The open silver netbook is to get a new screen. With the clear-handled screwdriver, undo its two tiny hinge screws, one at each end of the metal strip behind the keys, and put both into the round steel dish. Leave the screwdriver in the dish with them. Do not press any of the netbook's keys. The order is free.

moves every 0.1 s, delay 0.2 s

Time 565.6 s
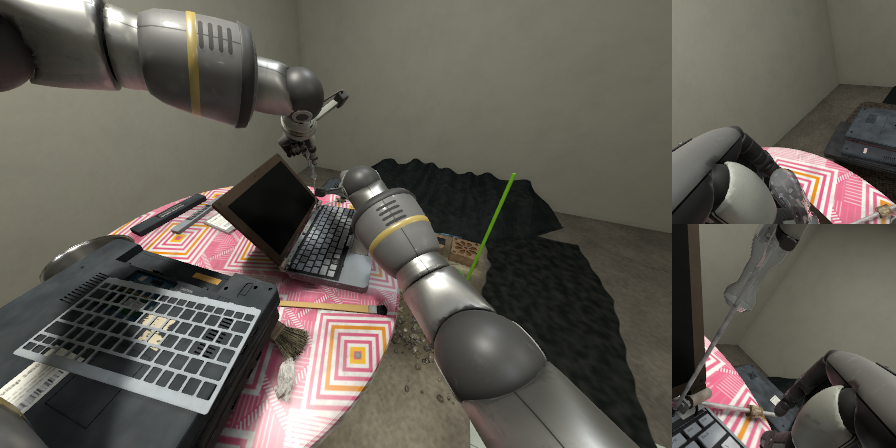C538 R503578388487590541503459591007t513525605i513553606m506537562r492534555l482533550e538560277 L483549383523592531569507428007t513475604i513449605m505462552r491464547l482465543e425493310

L501505500498481500500
L501506500498481500500
L501506500499481499500
L501505499499481499500
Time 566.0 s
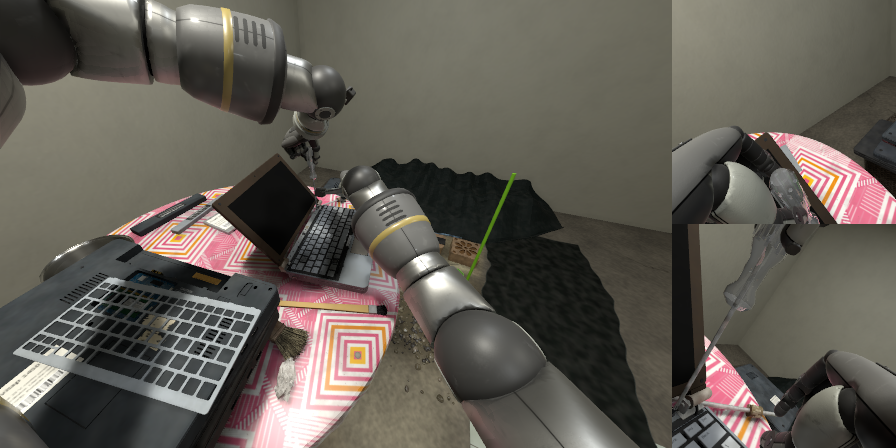C538 R503578388487590541503459591007t513525605i513553606m506537562r492534555l482533550e538560276 L483549383515593535587505450007t513475604i513449605m505462552r491464547l482465543e434492313

L502505500499481500500
L502505500499482500500t502480493
L500505500499489500500
hold
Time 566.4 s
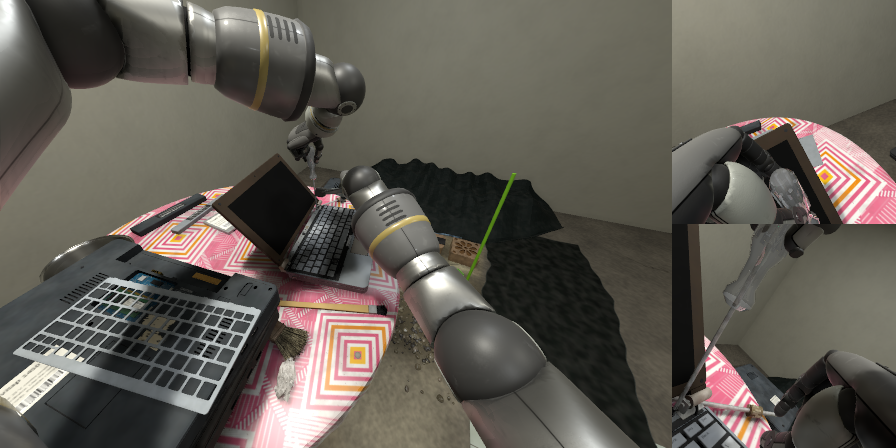C538 R503578388487590541503459591007t513525605i513553606m506537562r492534555l482533550e538560277 L483549382506593537597503477007t513475604i513449605m505462552r491464547l482465543e441497316

L500505501500499500500
hold
hold
R500502501 L500501500e498506501
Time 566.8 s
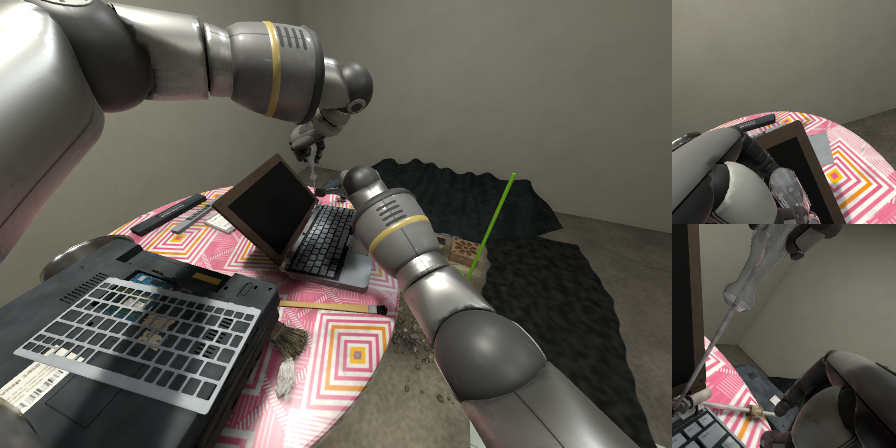C538 R503578388487590541503459591007t513525605i513553606m506537562r492534555l482533550e538560277 L483549382503593537599503483007t514475604i513449605m505462552r491464547l482465543e442499317

L500502500e497510503
hold
hold
hold
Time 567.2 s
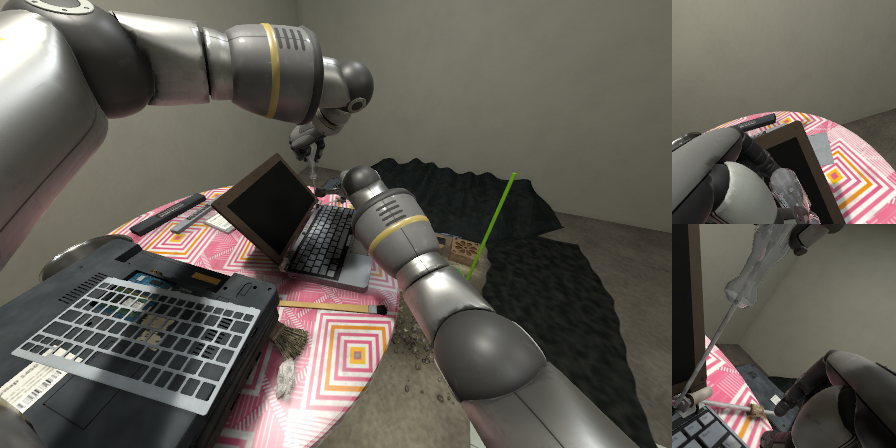C538 R503578388487590541503459591007t513525605i513553606m506537562r492534555l482533550e538560276 L483549382503593537599503483007t514475604i513449605m505462552r491464547l482465543e441501317

R500502500
hold
L499502500
L497502500
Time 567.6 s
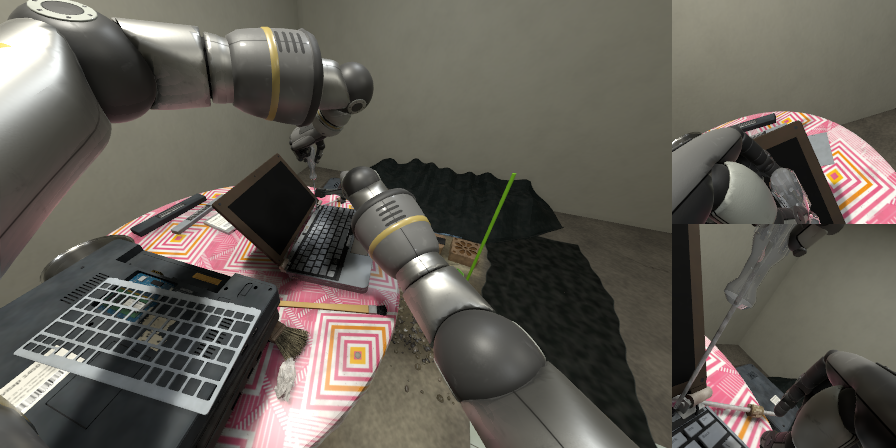C538 R503579388487590541503459591007t513525605i513553606m506537562r492534555l482533550e538560276 L483550382503593537599503483007t514475604i513449605m505462552r491464547l482465543e441502317

hold
hold
hold
L501501501
